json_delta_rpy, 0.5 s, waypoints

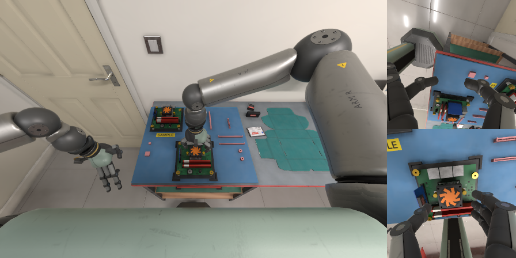R 425 -12 134, 0 -3 -100, -2 -100 3, 80, tips 0 -50 145, 23 48 146, 0 48 146, -23 48 146. L 336 329 134, 4 -17 -98, 99 17 1, 46, tips 0 33 129, 23 -103 129, 0 -31 131, -23 -102 129. Base. Head 0 54. Camera 127 3 692, 58 0 -81, 0 -100 0

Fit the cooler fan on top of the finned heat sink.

{"right": {"position": {"x": 2.2, "y": -71.1, "z": -0.8}, "rotation": {"roll": 1.0, "pitch": 4.2, "yaw": -34.7}, "thumb": {"thumb_x": 0.0, "thumb_y": -0.1, "thumb_z": -0.1}, "index": {"index_x": 0.0, "index_y": 0.4, "index_z": 0.0}, "middle": {"middle_x": 0.0, "middle_y": -0.5, "middle_z": 0.0}, "ring": {"ring_x": 0.0, "ring_y": -0.5, "ring_z": 0.0}}, "left": {"position": {"x": 0.2, "y": -0.5, "z": 0.0}, "thumb": {"thumb_x": 0.0, "thumb_y": 0.4, "thumb_z": 0.1}, "index": {"index_x": 0.0, "index_y": 0.0, "index_z": 0.1}, "middle": {"middle_x": 0.0, "middle_y": -0.1, "middle_z": -0.1}, "ring": {"ring_x": 0.0, "ring_y": 0.4, "ring_z": 0.2}}}
